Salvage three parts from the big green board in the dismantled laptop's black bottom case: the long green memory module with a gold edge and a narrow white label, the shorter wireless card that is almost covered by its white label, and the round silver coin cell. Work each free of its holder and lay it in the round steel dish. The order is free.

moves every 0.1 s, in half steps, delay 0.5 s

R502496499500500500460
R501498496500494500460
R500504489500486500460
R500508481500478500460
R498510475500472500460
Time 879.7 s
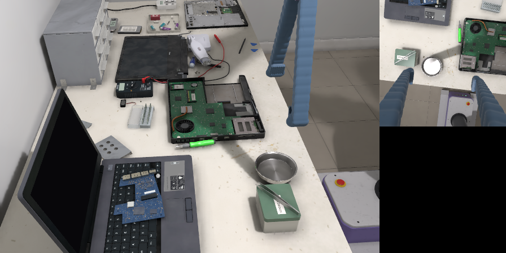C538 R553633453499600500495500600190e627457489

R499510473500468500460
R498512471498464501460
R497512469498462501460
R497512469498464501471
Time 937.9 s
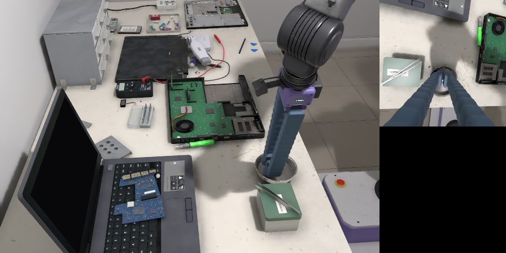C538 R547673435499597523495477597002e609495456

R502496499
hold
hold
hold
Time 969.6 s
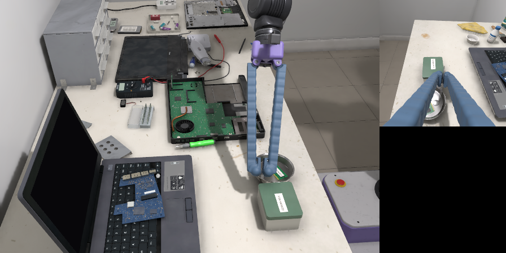C538 R537665422491572431401500512002e590491504

R504496499
R506496498
R506496500
R507496502
R508496504
R508496504
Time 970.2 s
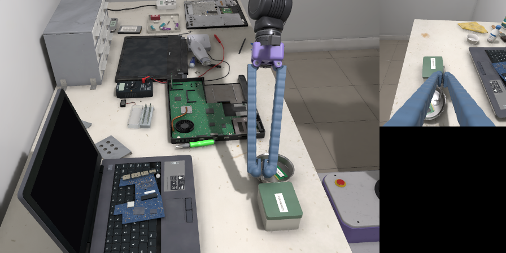C538 R537666422491572431401500512002e590491503

R508496506
R510496503
R508496504
hold
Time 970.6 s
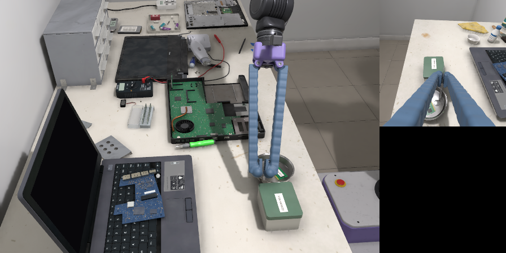C538 R538665422491572431401500512002e590491503

hold
R504498499
hold
R502496499
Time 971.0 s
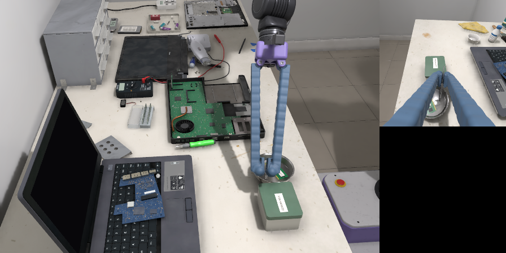C538 R540665422491572431401499512002e591490504

hold
R503496501
R505496502
R505496502
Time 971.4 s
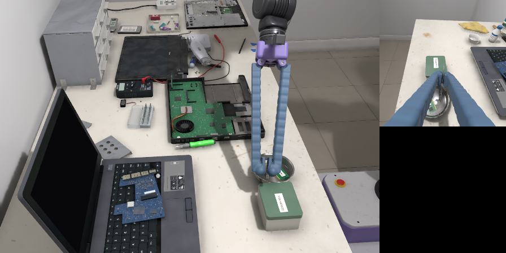C538 R540666423491572431401500512002e591490504

R507496502
R507494502
R507492502499500498500
R507490502
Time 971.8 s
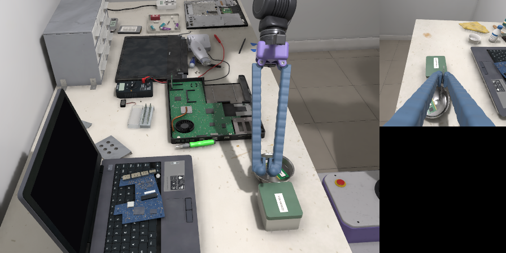C538 R540665423491572431401500512002e591490504

R508490504
R510488503
R510488503
R507490502
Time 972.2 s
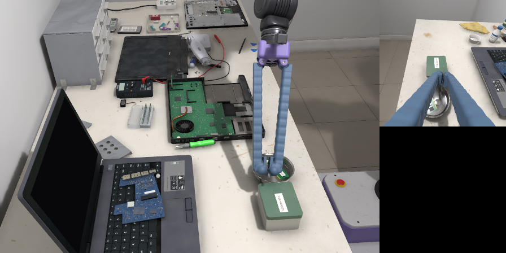C538 R541665423491572431401499512002e591489504

R507490502
R510490503
R510490505
R510490505
